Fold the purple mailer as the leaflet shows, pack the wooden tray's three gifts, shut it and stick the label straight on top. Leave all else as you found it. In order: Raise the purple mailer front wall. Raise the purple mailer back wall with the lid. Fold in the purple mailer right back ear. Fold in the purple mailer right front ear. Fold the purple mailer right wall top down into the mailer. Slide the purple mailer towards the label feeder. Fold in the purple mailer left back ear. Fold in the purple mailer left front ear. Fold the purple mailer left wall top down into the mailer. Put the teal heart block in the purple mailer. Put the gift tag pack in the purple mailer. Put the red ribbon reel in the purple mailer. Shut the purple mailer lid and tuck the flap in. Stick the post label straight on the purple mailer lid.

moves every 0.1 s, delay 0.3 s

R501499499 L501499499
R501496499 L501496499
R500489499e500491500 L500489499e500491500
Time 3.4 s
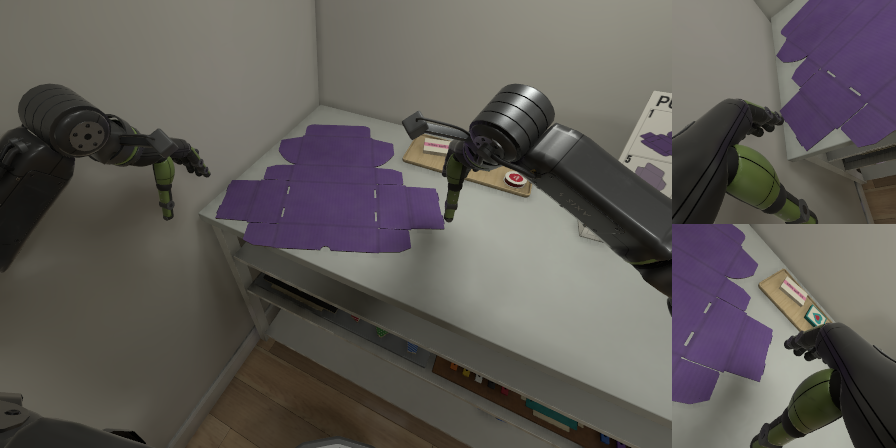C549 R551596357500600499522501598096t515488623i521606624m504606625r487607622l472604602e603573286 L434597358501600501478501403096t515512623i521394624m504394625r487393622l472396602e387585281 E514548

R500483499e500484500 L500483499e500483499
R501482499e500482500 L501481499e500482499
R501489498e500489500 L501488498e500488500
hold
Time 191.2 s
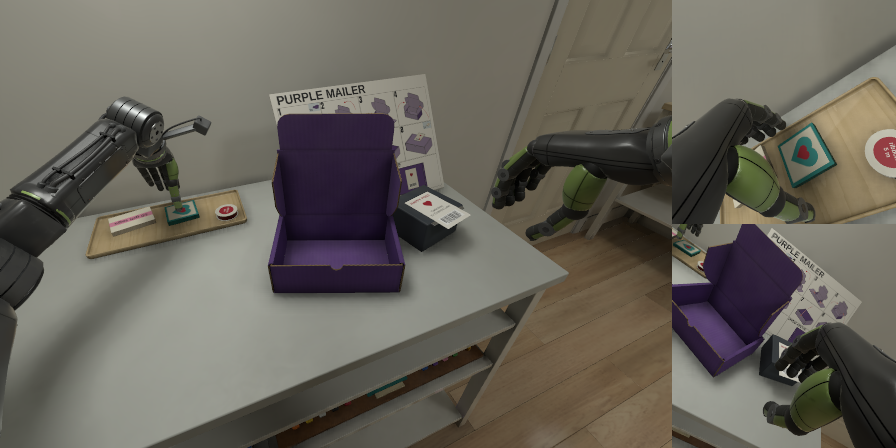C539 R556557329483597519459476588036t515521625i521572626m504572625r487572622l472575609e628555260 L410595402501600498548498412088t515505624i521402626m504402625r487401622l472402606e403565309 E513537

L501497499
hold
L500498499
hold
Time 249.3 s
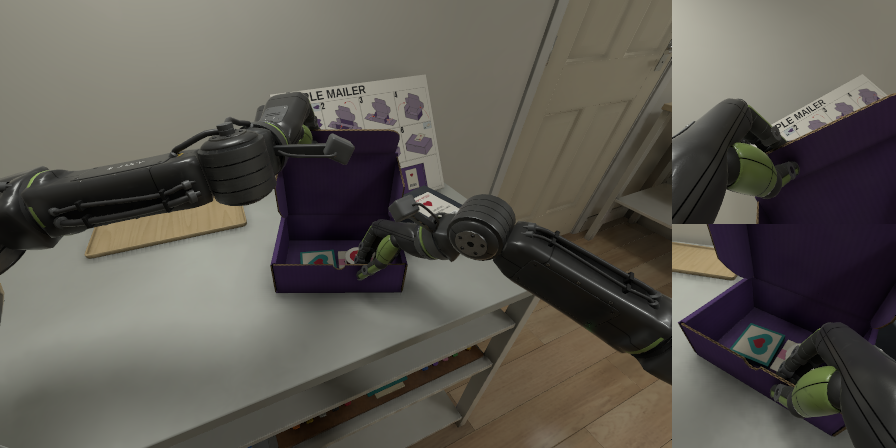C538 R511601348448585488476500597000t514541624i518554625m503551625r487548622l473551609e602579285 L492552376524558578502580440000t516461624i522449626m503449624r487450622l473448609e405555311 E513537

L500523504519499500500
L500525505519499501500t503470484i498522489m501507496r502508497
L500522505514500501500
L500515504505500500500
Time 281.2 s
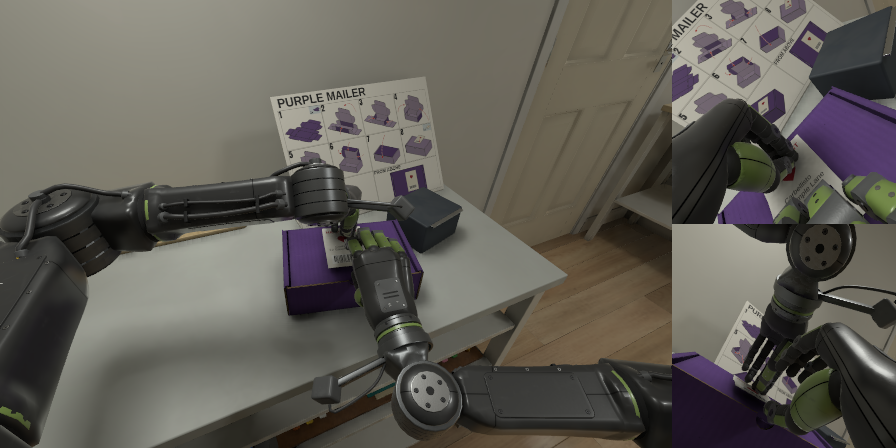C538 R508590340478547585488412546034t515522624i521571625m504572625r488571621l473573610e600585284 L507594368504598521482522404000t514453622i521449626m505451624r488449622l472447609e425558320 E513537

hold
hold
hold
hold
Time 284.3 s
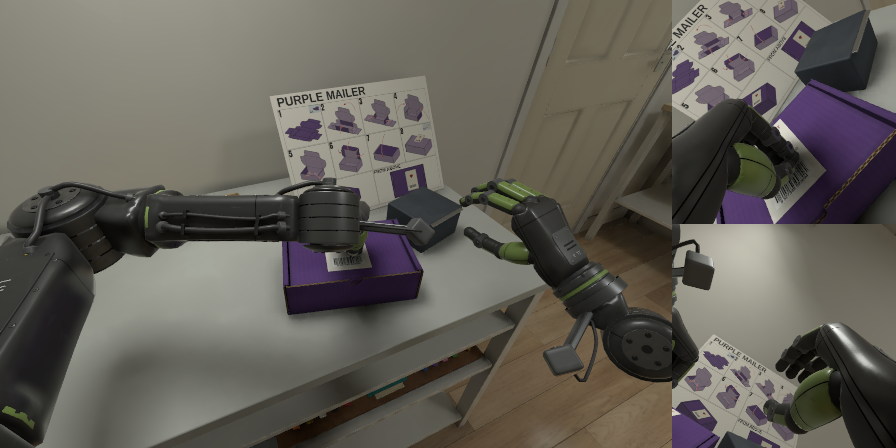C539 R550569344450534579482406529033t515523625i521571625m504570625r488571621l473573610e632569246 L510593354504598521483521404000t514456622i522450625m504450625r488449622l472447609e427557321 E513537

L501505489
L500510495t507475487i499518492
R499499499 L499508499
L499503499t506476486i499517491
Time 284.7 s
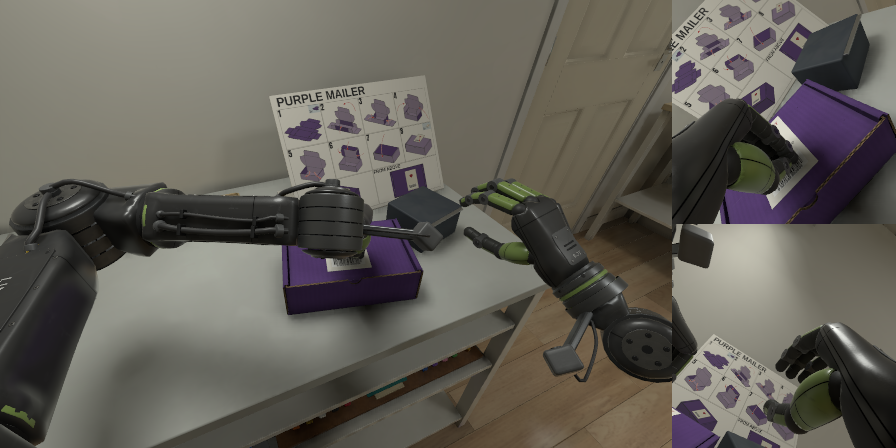C539 R550569343450534579482406529033t515523625i521571625m504570625r488571621l473573610e632569246 L511593349504598521483521404000t512452621i521451625m503450625r488449622l472447609e428557321 E513537

L500497496t505481489i500515493m501507496
L501490492t504489494i501509496m501505498
L501490489t504498498i504505499m501503499e504492501
L501497486t503506501i505500501m501500501e504495501
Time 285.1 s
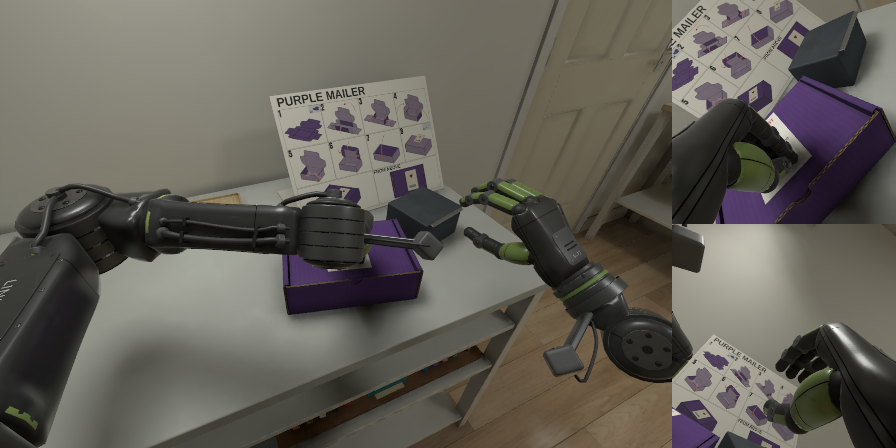C538 R550569343450534579482406529033t515523625i521571625m504570625r488571621l473573610e632569246 L511594348504598521483521404000t511452621i518449625m502449625r488449622l472447609e428558322 E513537

L501505489m501500500
L500511495
L499508499
hold
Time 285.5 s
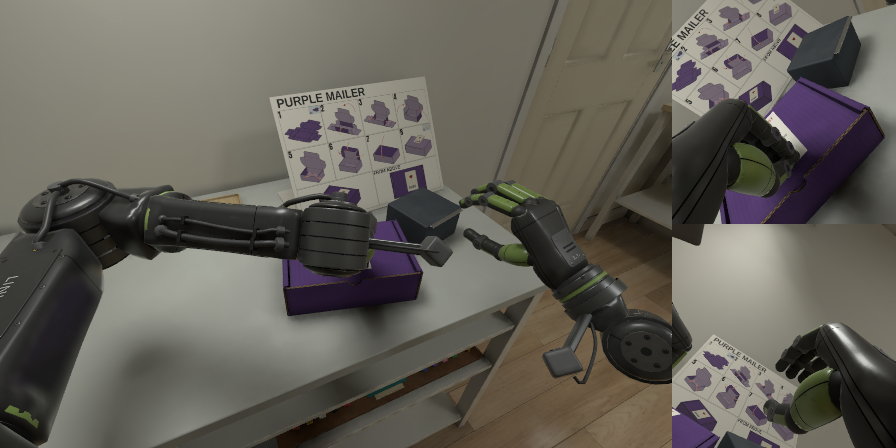C539 R550569343450534579482406529033t515523625i521571625m504570625r488571621l473573610e632569246 L512593344504598521483521404000t513457621i522450626m503449626r488449622l472447609e430557322 E513537

L499494499
L499484499
L499484500
Lm500501499
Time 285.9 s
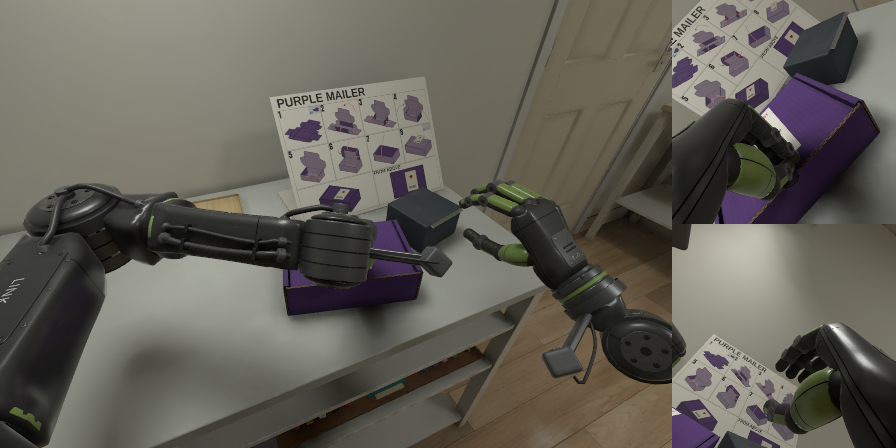C539 R550570343450534579482406529033t515523625i521571625m504570625r488571621l473573610e632569246 L512593343504598520483521404000t513458621i522451625m503449626r488449622l472447609e430558322 E513537

hold
Lt501500500i500499500
Lm500501500
hold
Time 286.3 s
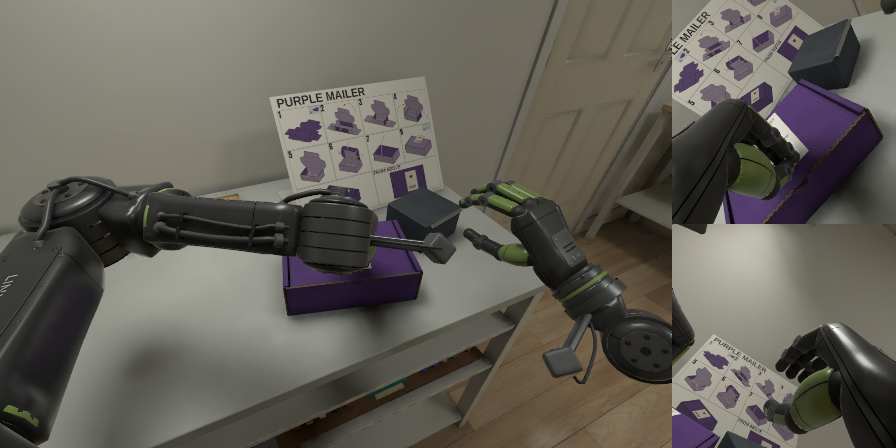C539 R550569343450534579482406529033t515523625i521571625m504570625r488571621l473573610e632569246 L512590344504598520483521404000t512458621i522452625m503449625r488449622l472447609e430556322 E513537

Lm501502500
L498498499
hold
Lm500501499
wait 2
L495481496t501501500i501496501m500500499r500499500l500499500
L490464491501499500500t501509502i501488504m500492501r499491501l499493501
R498498498 L480462486502498500500t501519502i502478503m499484502r500486501l499486501e487478495
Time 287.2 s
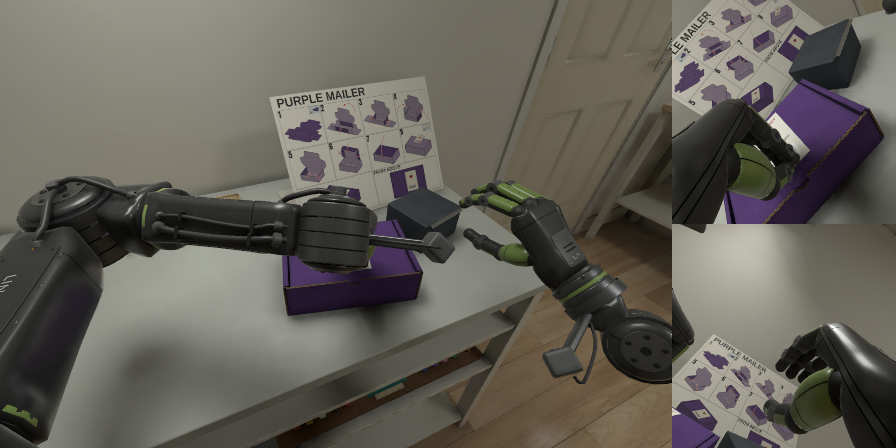C539 R550569343450534579482406529033t515523625i521571625m504570625r488571621l473573610e632569246 L511590344504598520483521404000t512459621i522452625m504450625r488449622l472447609e429556322 E513537

L472469483502498500500t501522501i501477502m500482500r500483500l499481500e478477491
L467471481502498500500i499483499r501490499l501485499e473471486
R499499500 L467472481502497500500t501507500i498491498m501490499r500491499l501490499e470466482
L467473481502497500500t501501501r500494500e470470479
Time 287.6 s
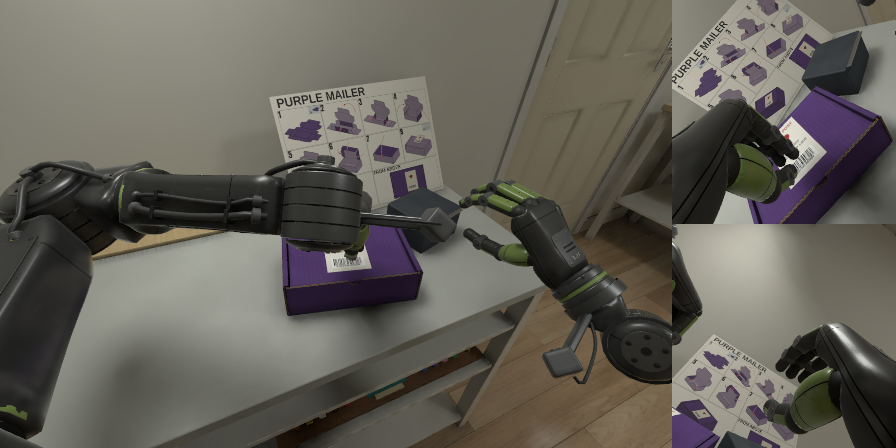C539 R549569343450534579482406529033t515523625i521571625m504570625r488571621l473573610e632569245 L505577339503597522485523404019t513472623i523437628m503438627r487438623l471436610e424547319 E513537

L468473481501497500500e470472476
L468472481501497500500m500499500r500498500e471479476
L470474482502497500500i500501500e473483476
L481484488e483490484
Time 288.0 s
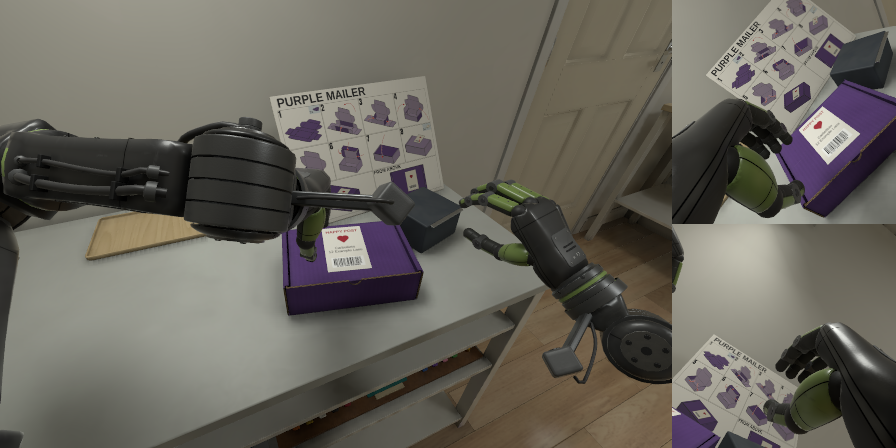C539 R550569343450534579482406529033t515523625i521571625m504570625r488571621l473573610e632569246 L491565331503597526489526404042t514482624i521425626m504426625r488426622l472423609e411533310 E513537

L493494496500500500500
hold
hold
hold
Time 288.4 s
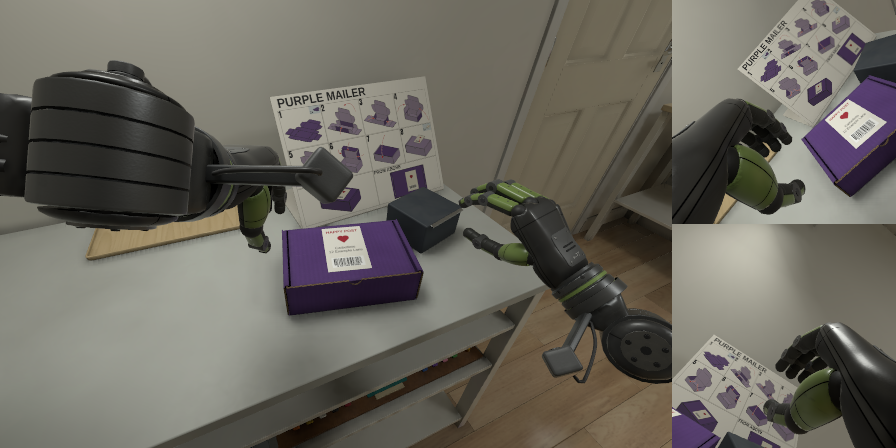C538 R550569343450534579482406529033t515523625i521571625m504570625r488571621l473573610e633569246 L481557325502596528492528404041t514481624i521425626m504425625r488425622l472423609e404529303 E513537

hold
hold
hold
hold
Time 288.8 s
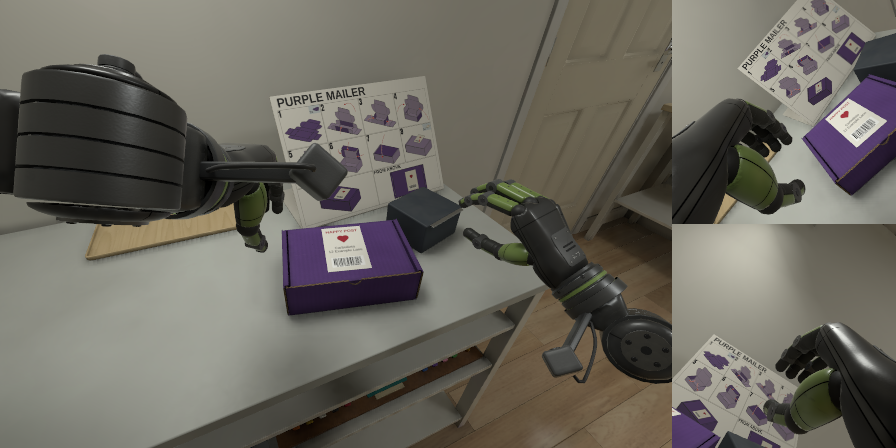C539 R550569343450534579482406529033t515523625i521571625m504570625r488571621l473573610e633569246 L481557325502596528492528404041t514481624i521425626m504425625r488425622l472423609e403529303 E513537

hold
hold
L500499499
hold
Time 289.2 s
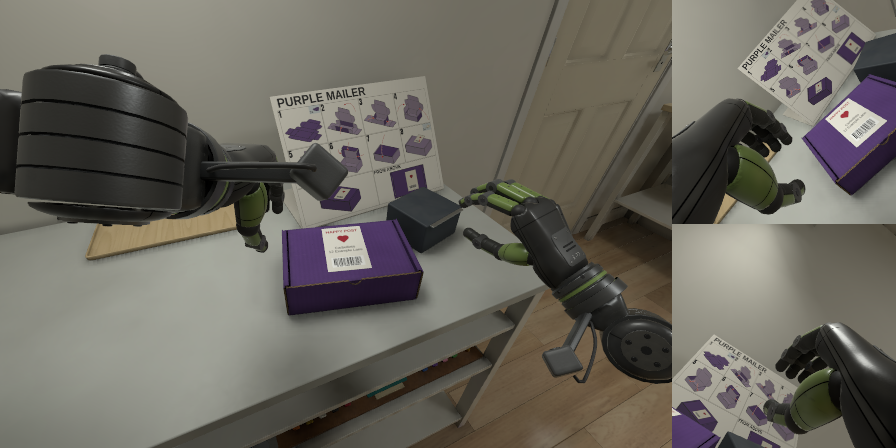C539 R550569343450534579482406529033t515523625i521571625m504570625r488571621l473573610e633569246 L481557325502596528492528404041t514481624i521425626m504425625r488425622l472423609e403529303 E513537

hold
hold
hold
hold
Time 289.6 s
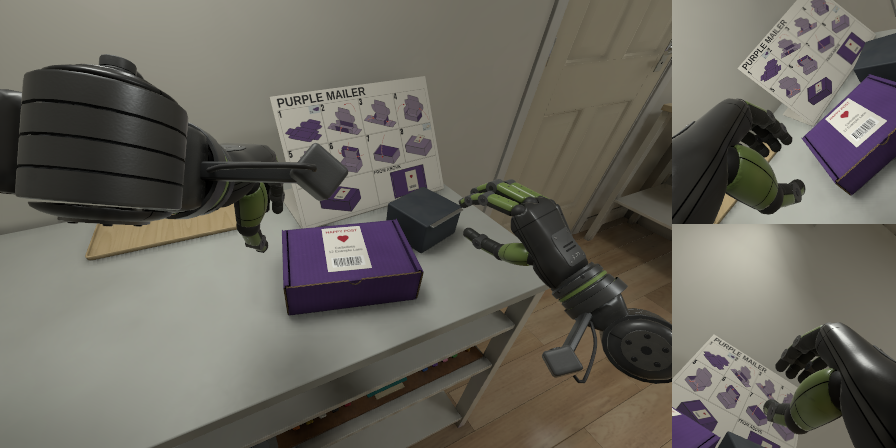C538 R550569343450534579482406529033t515523625i521571625m504570625r488571621l473573610e633569246 L481557325502596528492528404041t514481624i521425626m504425625r488425622l472423609e404529303 E513537

done
